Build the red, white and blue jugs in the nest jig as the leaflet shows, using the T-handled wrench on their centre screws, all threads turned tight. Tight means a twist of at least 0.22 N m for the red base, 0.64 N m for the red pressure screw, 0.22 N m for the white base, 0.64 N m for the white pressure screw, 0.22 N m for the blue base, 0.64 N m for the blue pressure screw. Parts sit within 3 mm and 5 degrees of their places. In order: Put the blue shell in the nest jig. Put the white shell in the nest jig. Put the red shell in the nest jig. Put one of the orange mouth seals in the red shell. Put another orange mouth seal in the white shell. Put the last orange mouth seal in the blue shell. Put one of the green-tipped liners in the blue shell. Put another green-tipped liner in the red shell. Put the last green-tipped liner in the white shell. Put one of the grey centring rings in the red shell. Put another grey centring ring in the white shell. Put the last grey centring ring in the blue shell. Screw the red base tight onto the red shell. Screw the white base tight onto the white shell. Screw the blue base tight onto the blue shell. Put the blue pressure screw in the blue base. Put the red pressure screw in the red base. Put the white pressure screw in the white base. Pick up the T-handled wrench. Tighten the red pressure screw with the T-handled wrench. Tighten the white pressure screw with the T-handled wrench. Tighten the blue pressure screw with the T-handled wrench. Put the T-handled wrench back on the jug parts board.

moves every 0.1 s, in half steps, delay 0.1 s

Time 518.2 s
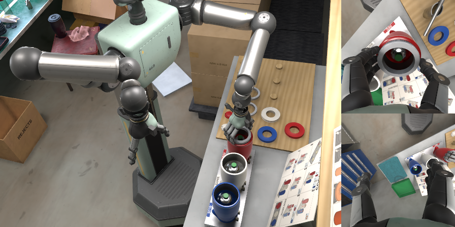C550 R456735411500600500564500577126t500425645i523574647m500574647r477574647e384654433 L543824481500600500586500550092t500556645i523453647m500447646r477451647e570723542

hold
Li500499500m500499500r500499500
Lt500501500i500499500m500499500r500499500
Lt500502500i500498500m500498500r500498500
Lt500505500i500493500m500495500r500493500
Lt500506500i500489500m500493500r500491500
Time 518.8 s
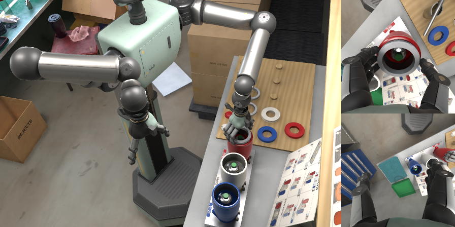C550 R456735411500600500564500577126t500425645i523574647m500574647r477574647e384654433 L543824481500600500586500550097t500559645i523451647m500444646r477448647e570723542

Lt500503500m500496500
Lm500499500
Lt500499500
Lt500499500m500501500
L501488504t500503500i500496500m500497500r500497500
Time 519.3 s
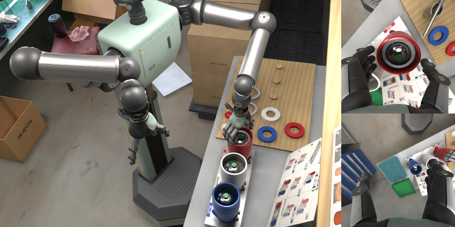C550 R456735411500600500564500577126t500425645i523574647m500574647r477574647e384654433 L543824481500600500586500550105t500562645i523441647m500440646r477440647e570723542

L502478507t500504500m500496500r500496500
L506476527i500496500
L511482552500504500500e514470540
L522484583500508500500e521460567
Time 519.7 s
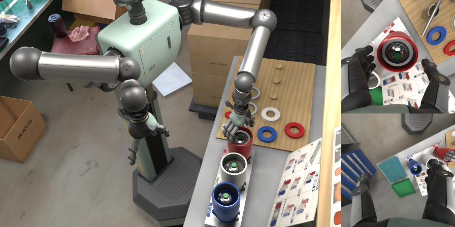C550 R456735411500600500564500577126t500425645i523574647m500574647r477574647e384654433 L544820484500600500587500550111t500565645i523437647m500436646r477437647e572719548

L529486608500512500500e522470595
L531494621500514500500
L532500624500516500500
L532508624502518501500
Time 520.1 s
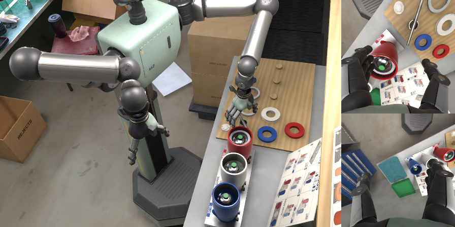C550 R456735412500600500564500577126t500425645i523574647m500574647r477574647e384654433 L551818507500600500591500542112t500566645i523436647m500436646r477437647e577715572

L531518621502520501500
L531532615500520500500
L528546610500518500500
L526562603500516500500
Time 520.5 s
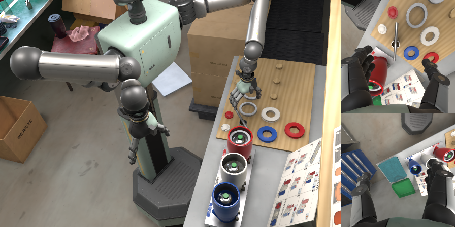C550 R457735412500600500564500577126t500425645i523574647m500574647r477574647e384654433 L558824533500600500596500528112t500566645i523436647m500436646r477437647e573718599

L524574596500514500500
L523580587500512500500
L520584576501510498500
L514582555501506498500e483540528
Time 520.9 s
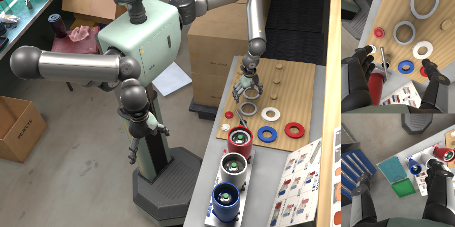C550 R457735412500600500564500577126t500425645i523574647m500574647r477574647e384654432 L564840553499600500598501518112t500566645i523436647m500436646r477437647e567725613

L507580538500504500500e491540508
L504570520
L502558507499502497500
L497540501
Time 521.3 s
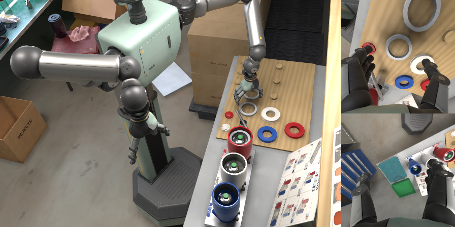C550 R457735412500600500564500577126t500425645i523574647m500574647r477574647e384654433 L566857560499600501599500515112t500566645i523436647m500436646r477437647e567733612

L496524501
L497510501
hold
hold
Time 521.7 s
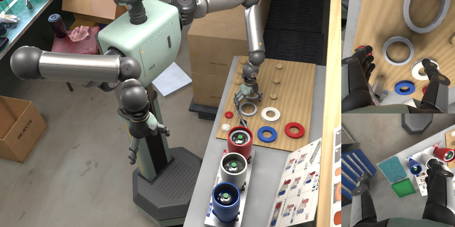C550 R457735412500600500564500577126t500425645i523574647m500574647r477574647e384654433 L566862560500600500599500515112t500566645i523436647m500436646r477437647e567734611

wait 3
L498498499
L496498499
hold
hold
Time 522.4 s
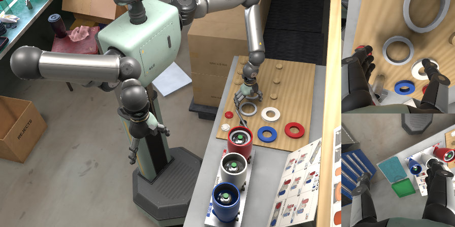C550 R457735412500600500564500577126t500425645i523574647m500574647r477574647e384654433 L566862560500600500599500515112t500566645i523436647m500436646r477437647e567734611

hold
L498508499
L498520499
L496532499
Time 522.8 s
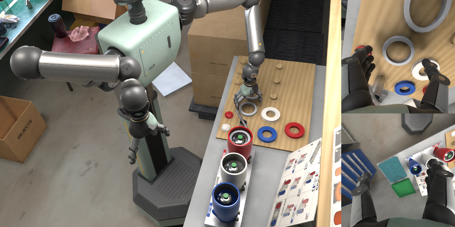C550 R457735412500600500564500577126t500425645i523574647m500574647r477574647e384654433 L566864560500600500599500515112t500566645i523436647m500436646r477437647e567736609

L496540499
L498538499
L499530502
L497518501
